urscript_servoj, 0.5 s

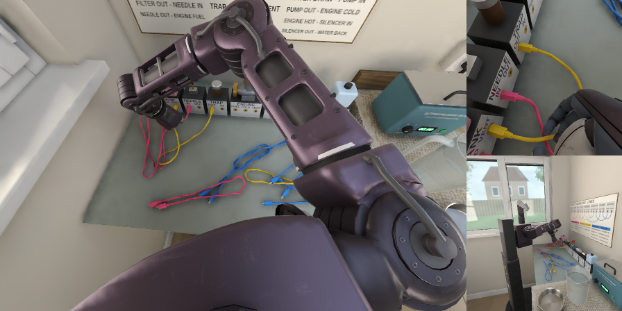R joints 100 0 -119 82 -97 72 44, 554 54 74, 70 24 -68, -41 -64 -65, 7, tips 15 25 91, 15 54 92, 5 37 62, -8 34 56, -18 33 51. Torso joints 635. Base. Head -19 62. Camera 113 -22 517, 44 -15 -88, -33 -94 0
servoj([1.7407, 0.0051, -2.0762, 1.4324, -1.6844, 1.2502, 0.7722])
rq_move(231)
set_thumb([0.015, 0.025, 0.091])
set_index([0.015, 0.054, 0.092])
set_middle([0.005, 0.037, 0.062])
set_ring([-0.008, 0.034, 0.056])
set_little([-0.018, 0.033, 0.051])
set_torso([0.635])
set_base([0.000, 0.000, 0.0000])
set_head([-0.3386, 1.0835])

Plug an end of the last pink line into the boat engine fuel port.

servoj([1.7446, 0.0069, -2.0758, 1.4431, -1.6863, 1.2515, 0.7802])
rq_move(232)
set_index([0.014, 0.054, 0.092])
set_base([-0.078, -0.003, 0.1805])
set_head([-0.3367, 1.0828])
